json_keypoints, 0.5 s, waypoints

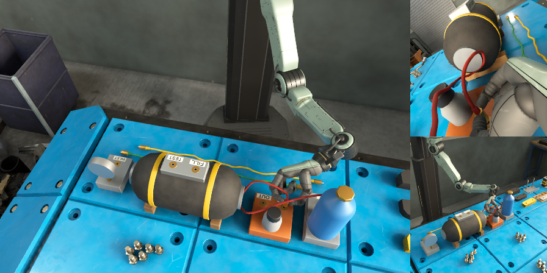R 777 -11 868, 84 -34 -42, -43 -90 -12, 3, tips 18 38 128, 24 67 132, 8 54 76, -14 52 67. Base. Camera 1201 -238 1790, -60 -1 -80, 2 100 -3
{"arm": {"points": [676.6, 30.5, 918.5, 782.3, -0.2, 869.1, 772.3, -21.2, 866.3], "thumb": [18.5, 38.2, 128.4], "index": [24.3, 67.4, 132.0], "middle": [8.3, 54.0, 75.8], "ring": [-13.7, 51.6, 66.8]}, "base": [0.0, 0.0, 0.000]}

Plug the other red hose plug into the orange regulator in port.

{"arm": {"points": [679.8, 28.8, 917.0, 784.7, -3.2, 867.4, 776.2, -21.2, 865.0], "thumb": [20.5, 47.3, 125.4], "index": [26.6, 57.6, 126.0], "middle": [8.3, 53.4, 75.5], "ring": [-13.7, 51.5, 66.8]}}
